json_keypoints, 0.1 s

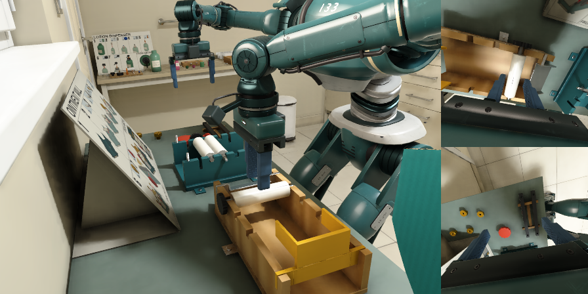R 381 -262 177, -1 1 -100, -100 0 1, 110. L 404 285 104, 0 0 -100, 1 -100 0, 38. Base. Camera 615 769 384, -26 -88 -38, -95 31 -6
{"right": {"points": [382.3, -263.4, 296.7, 446.5, -262.1, 176.2, 316.5, -262.4, 177.1]}, "left": {"points": [403.4, 285.8, 223.9, 404.2, 256.3, 103.9, 403.7, 314.6, 103.8]}, "base": [0.0, 0.0, 0.000]}

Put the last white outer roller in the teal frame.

{"right": {"points": [382.3, -263.3, 296.6, 446.5, -262.1, 176.2, 316.5, -262.4, 177.0]}, "left": {"points": [403.6, 285.8, 208.2, 404.2, 255.4, 88.2, 403.7, 315.6, 88.1]}, "base": [-0.1, 0.0, 0.000]}
